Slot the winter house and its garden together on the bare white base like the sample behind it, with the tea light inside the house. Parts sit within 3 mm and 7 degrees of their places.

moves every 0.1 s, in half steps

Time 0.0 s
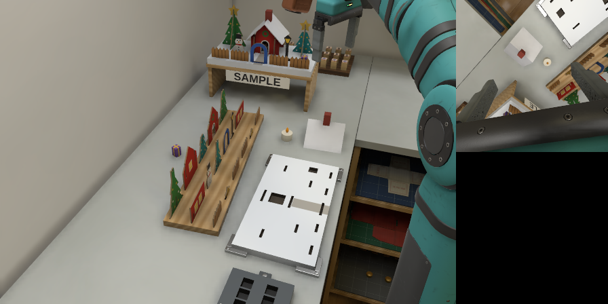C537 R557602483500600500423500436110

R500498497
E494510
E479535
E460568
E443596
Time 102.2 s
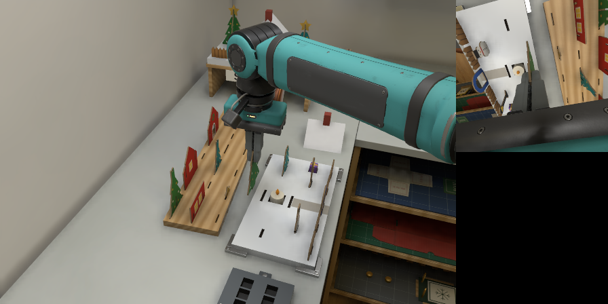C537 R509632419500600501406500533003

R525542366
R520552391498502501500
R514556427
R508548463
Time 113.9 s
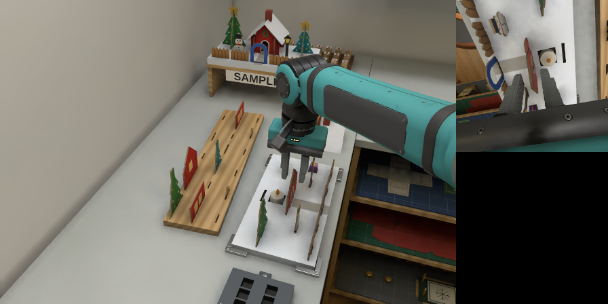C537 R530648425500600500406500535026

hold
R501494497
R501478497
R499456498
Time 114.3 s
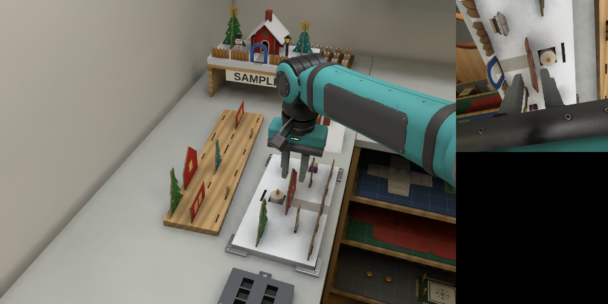C537 R530646425500600500406500535026

R496428500
R486410503
R462408514500498500500
R432420525
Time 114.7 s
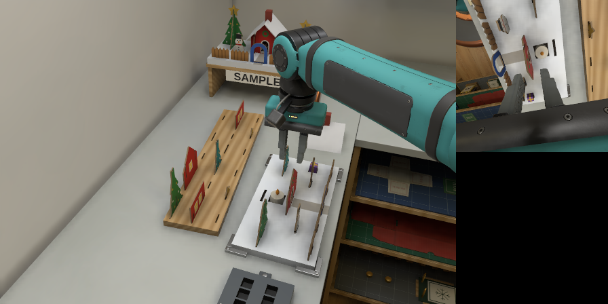C537 R527633426500600500406500534026

R402444536500496500500
R382466543500494500500
R371482548500494500500
R367488549500494500500
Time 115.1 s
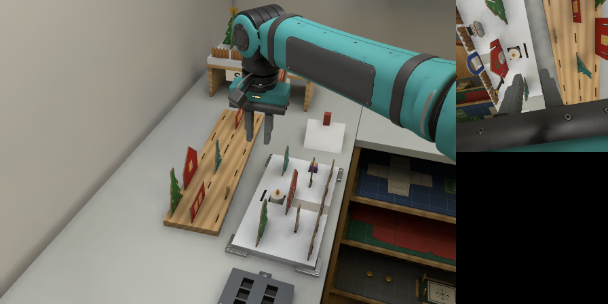C537 R508627433501600500405501532026

R367490549501494502500
R366492548501494502500
R367496549499494503500
R370504547499494503500
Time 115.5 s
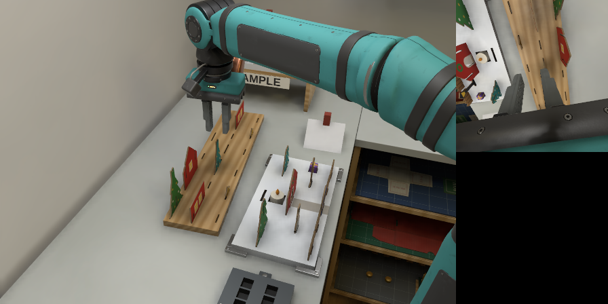C537 R487626441501600500404501528026

R387526540
R411550530501496502500
R445562518
R473560508
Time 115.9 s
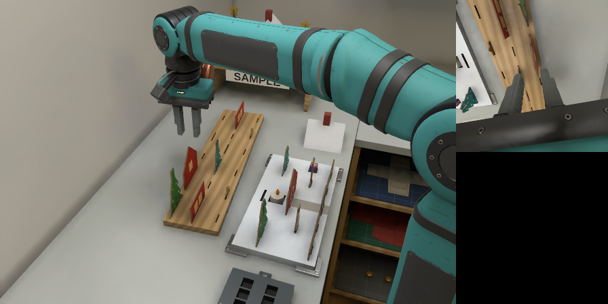C537 R472634446500600500404500526026

R492538502
hold
hold
R502500499
hold
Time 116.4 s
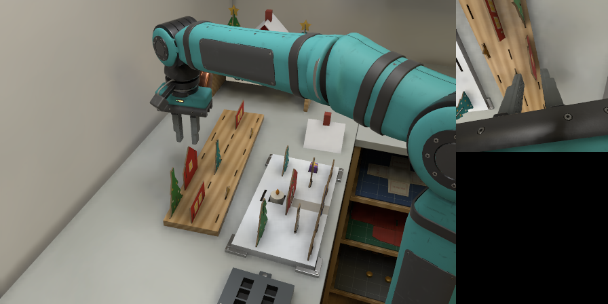C537 R472638446500600500404500526026

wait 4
R502498499
hold
hold
R502514499
R501528498
R501544498
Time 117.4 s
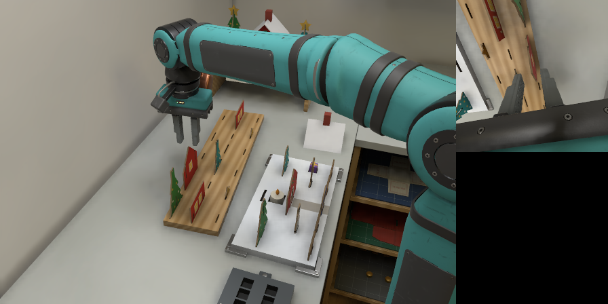C537 R472639447500600500404500526026

R499548498
R500544500
R502536499
R502520499
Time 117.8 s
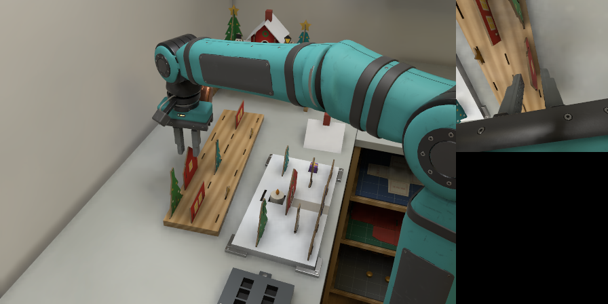C537 R472646447500600500404500526026

hold
hold
hold
R501498498500500500474
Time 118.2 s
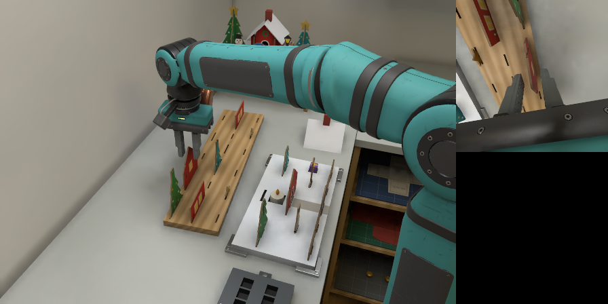C537 R472648447500600500404500526026

hold
hold
hold
R502494499
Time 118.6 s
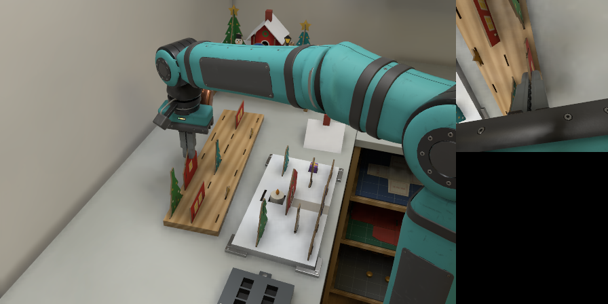C537 R472648447500600500404500526002

R502476499
R502452499
R507416496
R515390494
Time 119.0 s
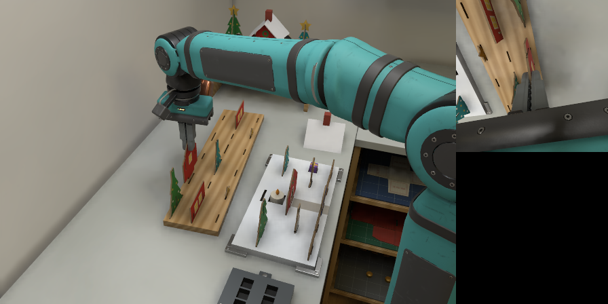C537 R472643447500600500404500526002

R537376484500502500500
R562380475500504500500
R592404464500506500500
R614434455500506500500
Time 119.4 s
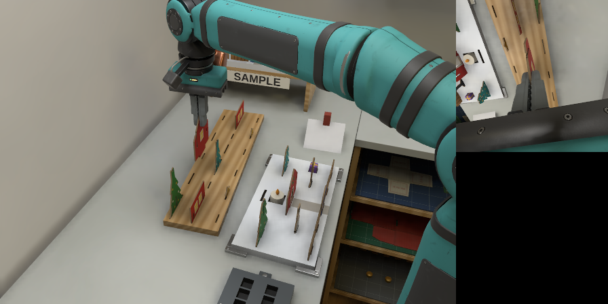C537 R482623443499600500404499528002

R630470452499508498500
R635498449499508498500
R629530451499508498500
R620556455499508498500
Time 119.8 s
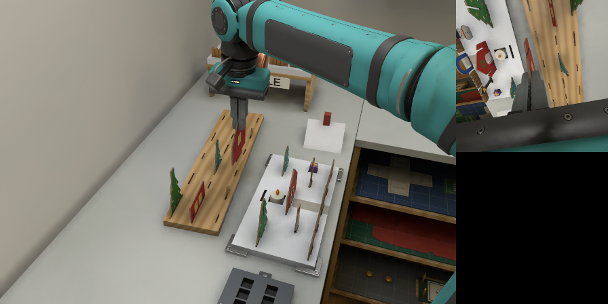C537 R503623435499600500405500533002

R597586463
R572602470
R543598482
R522580490
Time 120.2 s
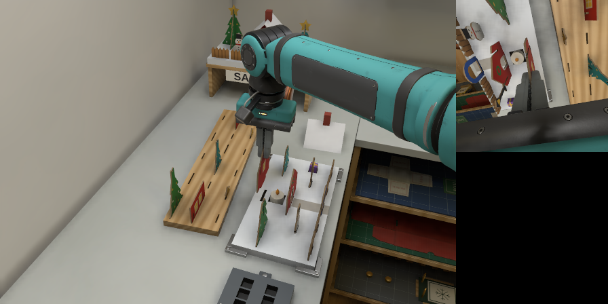C537 R515638431500600499406500534002

R507548495
hold
hold
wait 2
R502504499
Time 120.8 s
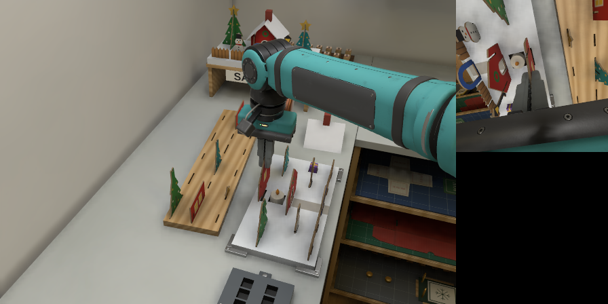C537 R515643430500600500406501534002

R502510499
R502518499
R500520500
R499520498
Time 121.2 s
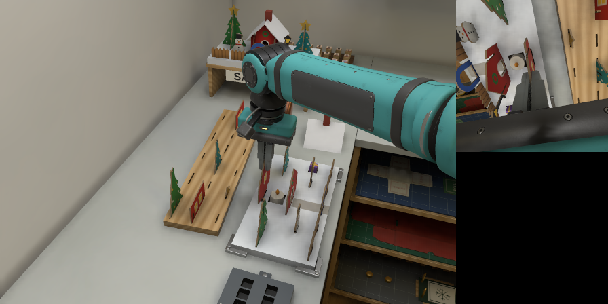C537 R515645431500600500406501534002

R499520498
R501514497
hold
hold
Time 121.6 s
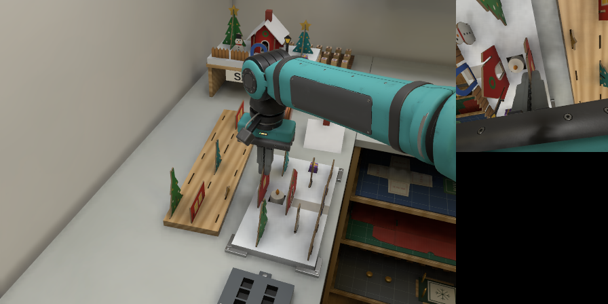C537 R515648430500600500406500534002

R502500499500500500524
hold
hold
hold
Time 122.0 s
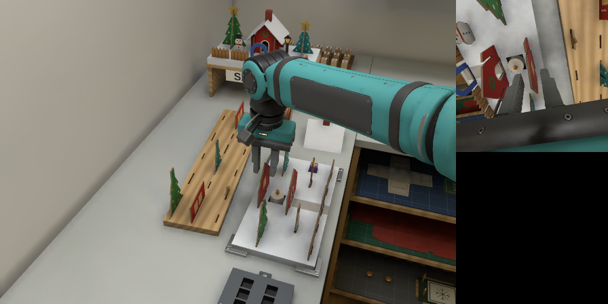C537 R515648431500600500406501534026

R501494497
R501478497
R499458498
R498430501
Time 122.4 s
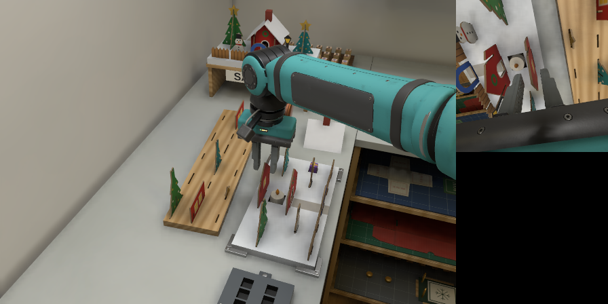C537 R515645431500600500406500534026

R494414507
R479408523
R459418540500498500500
R436444564500494500500
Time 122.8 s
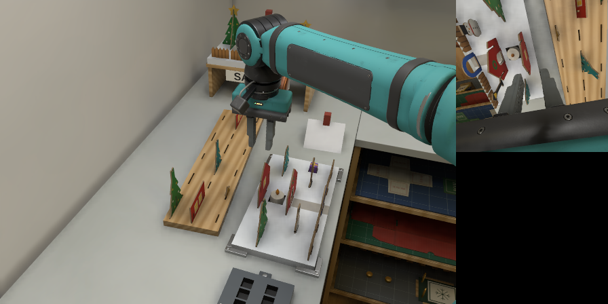C537 R511631435500600500406500534026

R419474581500492500500
R411502589500490500500
R408522590501490502500
R414540585501492502500
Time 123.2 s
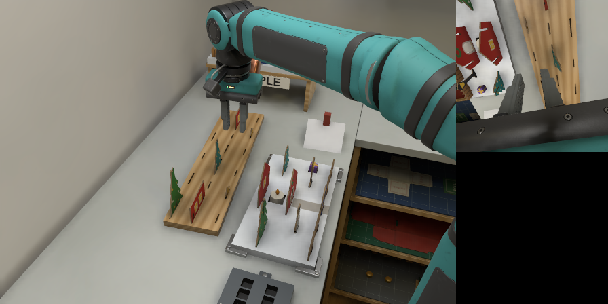C537 R497631449501600500404501529026

R424554574501494502500
R448558551
R471552529
R488534510
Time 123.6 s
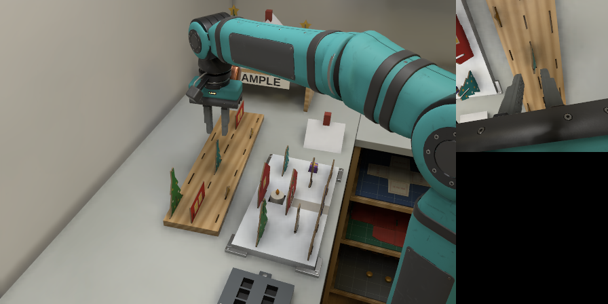C537 R488640457500600500404500527026

hold
hold
hold
hold
R502510499
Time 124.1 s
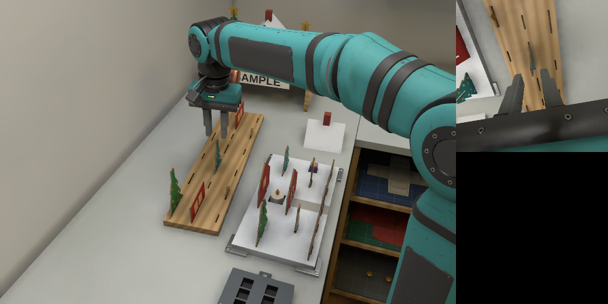C537 R488641457500600500404500527026

R502524499
R501536498
R501540498
R501536498
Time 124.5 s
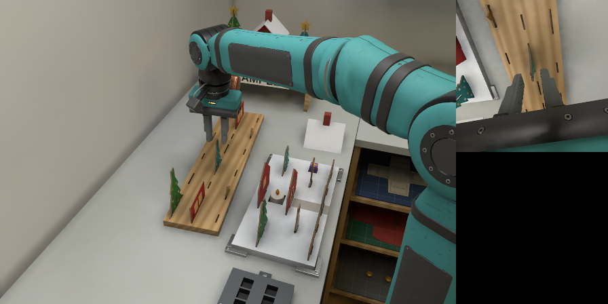C537 R488646457500600500404500527026

R501530498
hold
hold
hold
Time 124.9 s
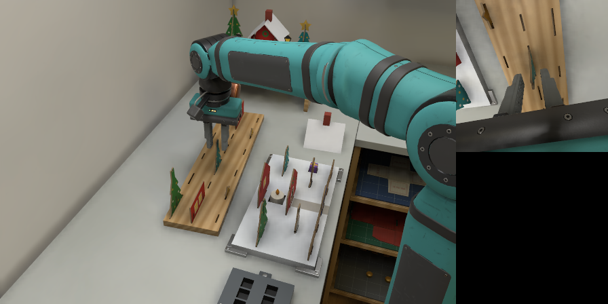C537 R488650457500600500404500527026

hold
R500498500500500500474
hold
hold
hold
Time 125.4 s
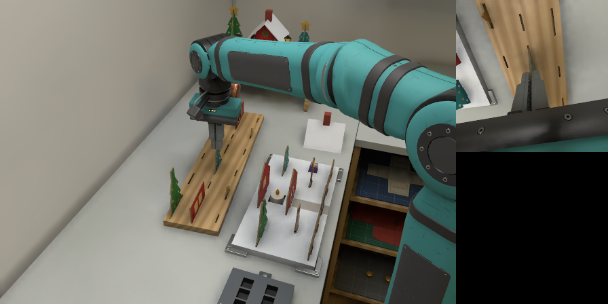C537 R488650457500600500404500527002

R501488498
R501468498
R510446497500496500500
R522430496500490500500
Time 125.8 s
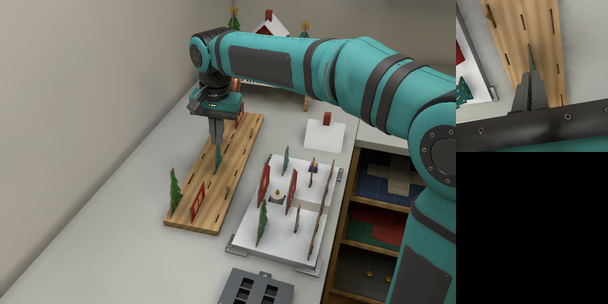C537 R488645457500600500403500526002

R532432497500480500500
R536444497500468500500
R538456497500460500500
R538468495500454500500
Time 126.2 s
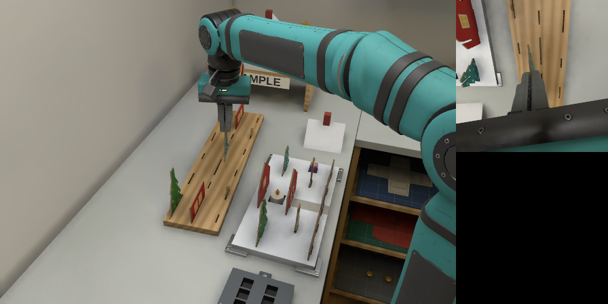C537 R494637457500600500400500509002

R538472495500452500500
R540474496502450500500
R540474496500452500500
R542474495500452500500
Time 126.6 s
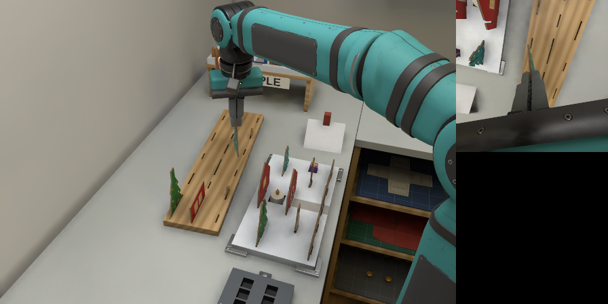C537 R500633457500600500402500482002

R541476496500452500500
R542478495500452500500
R541480495500452500500
R541480494501452498500
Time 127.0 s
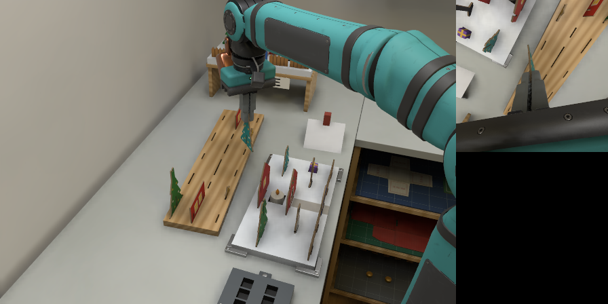C537 R507630456500600500410500456002

R542480494501452498500
R543478496501452498500
R543480496500452500500
R542480496500452500500
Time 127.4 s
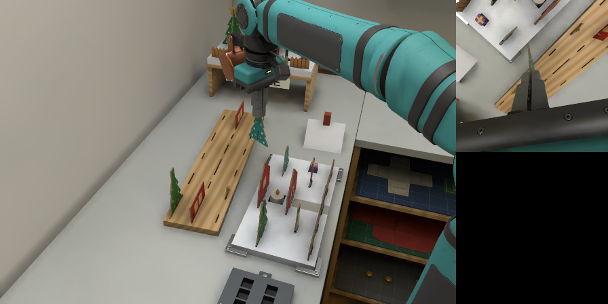C537 R513627456500600500425500434002

R542482496500452500500
R544482494500450500500
R544484495500452500500
R545486495500452500500
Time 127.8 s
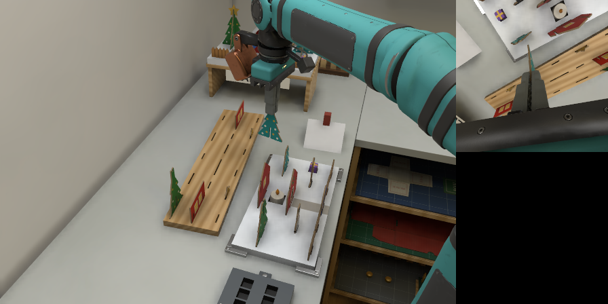C537 R520624455500600500446500416002

R548490496500456500500
R555498495500462500500
R552510496500472500500
R540526495
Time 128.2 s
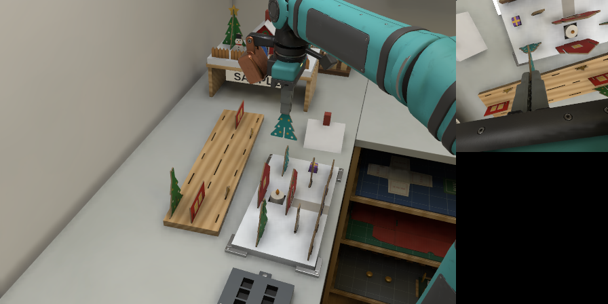C537 R528625455500600500464500407002

R523528497
R510522498
hold
hold
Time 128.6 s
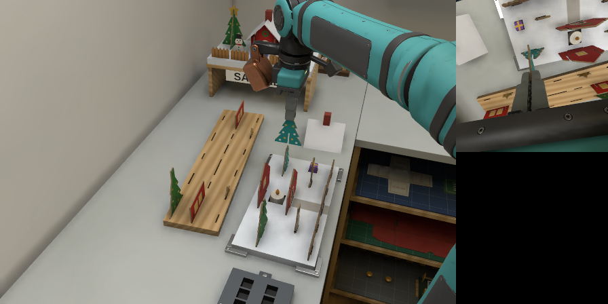C537 R530628455500600500465500406002

hold
R499506496
R499514496
R499524496
R501528497
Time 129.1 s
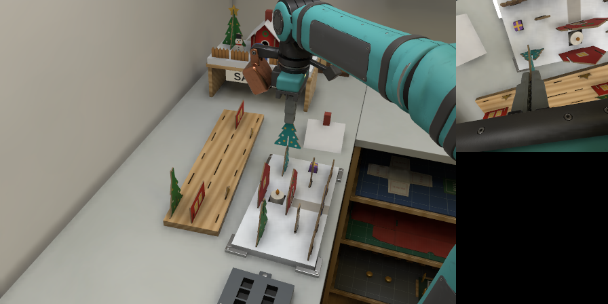C537 R530631454500600500465500406002

R501536497
R501540497
R499530498
hold
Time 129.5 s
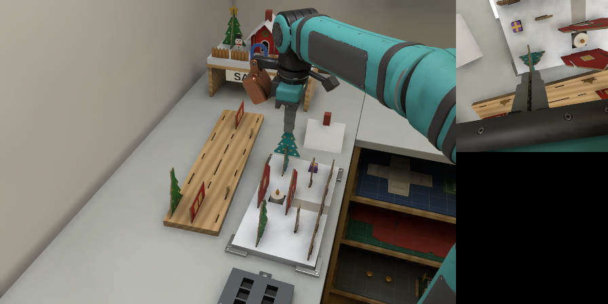C537 R530637454500600500465500406002

hold
R501498497
hold
hold
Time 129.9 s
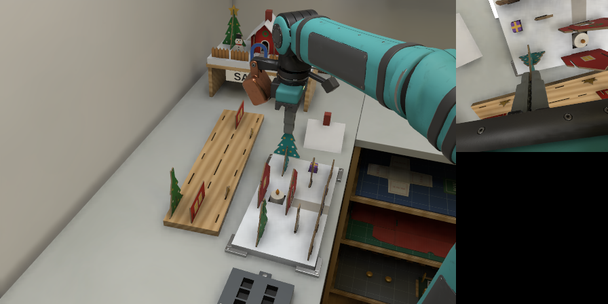C537 R530637454500600500465500406002

R501506497
R501512497
R501520497
R500524500
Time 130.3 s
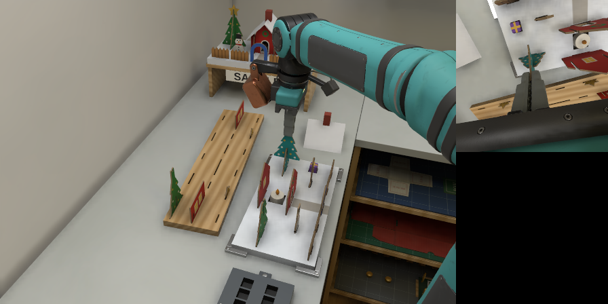C537 R530639454500600500465500406002

R500532500
R500540500
R501540497
R501532497
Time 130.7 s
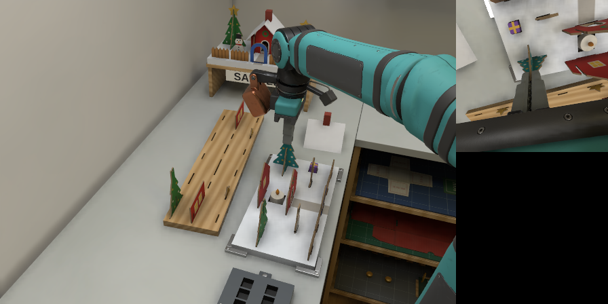C537 R530646455500600500465500406002

R501520497
hold
hold
hold
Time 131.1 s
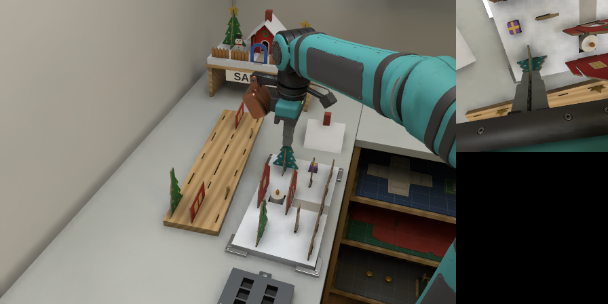C537 R530646454500600500465500406002

hold
R503502497
R503494497
hold
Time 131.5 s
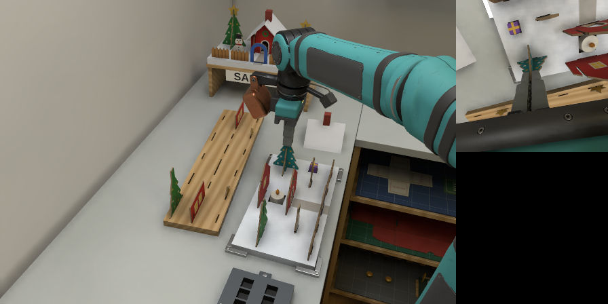C537 R530646454500600500465500406002

hold
R501504497
R501514497
R501516497
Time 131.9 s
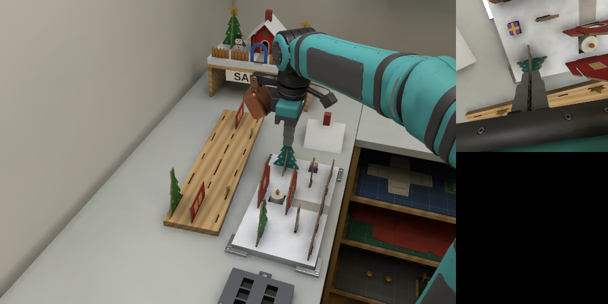C537 R530646454500600500465500406002

hold
hold
hold
R500504500
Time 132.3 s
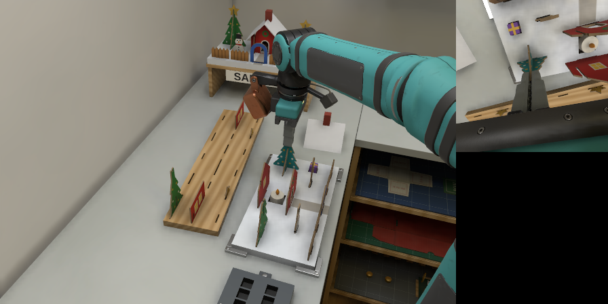C537 R530646454500600500465500406002

R499496498
R499494498
hold
R501504497
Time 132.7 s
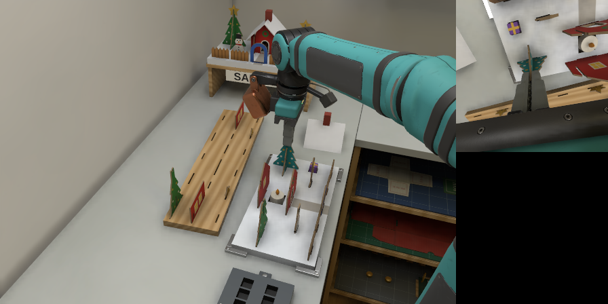C537 R530646454500600500465500406002

R501514497
R500516500
hold
hold
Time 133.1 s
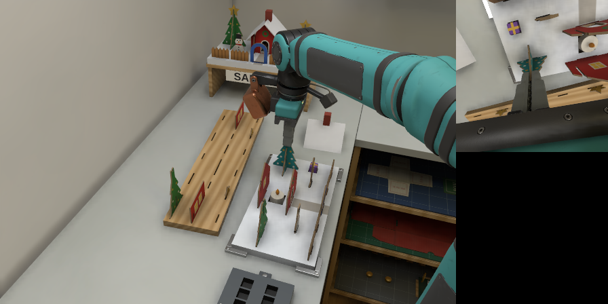C537 R530646454500600500465500406002

hold
hold
hold
R502508499
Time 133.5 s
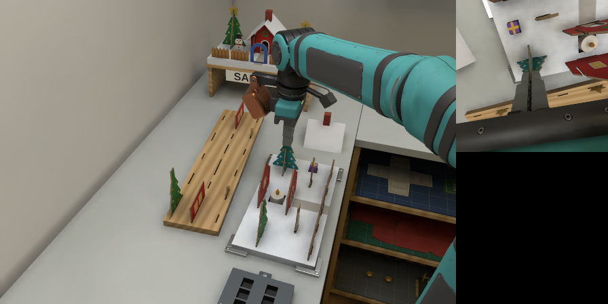C537 R530646454500600500465500406002

R502502499
R502498499
R504496499
hold
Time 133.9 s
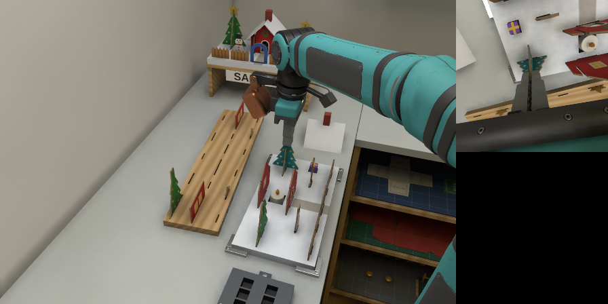C537 R530646455500600500465500406002

hold
R501496497
hold
hold
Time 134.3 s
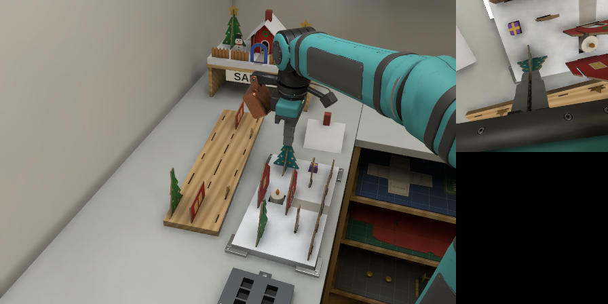C537 R530646454500600500465500406002

hold
R499496498
hold
R499498498
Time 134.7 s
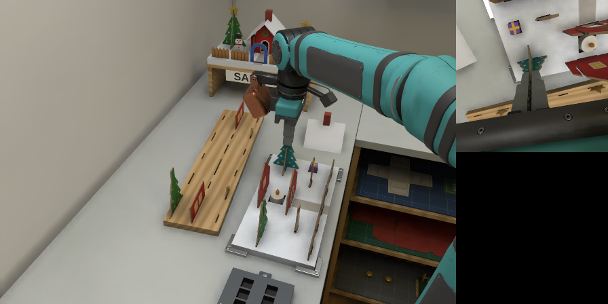C537 R530645454500600500465500406002

hold
R501500497
hold
hold
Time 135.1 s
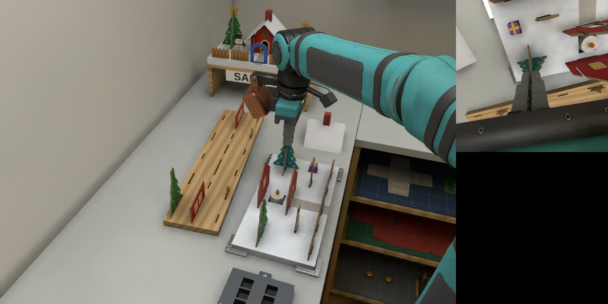C537 R530646454500600500465500406002

R499500498
R499502498
R499504498
R502504499
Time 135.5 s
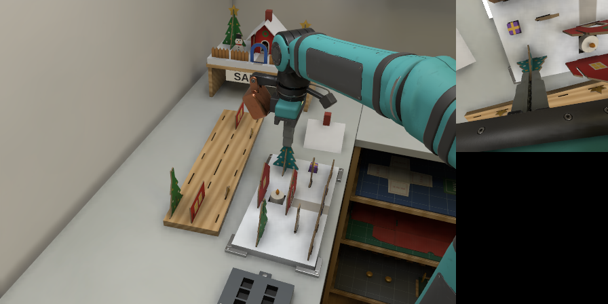C537 R530646454500600500465500406002

R502504499
R502504499
R499504498
R499504498
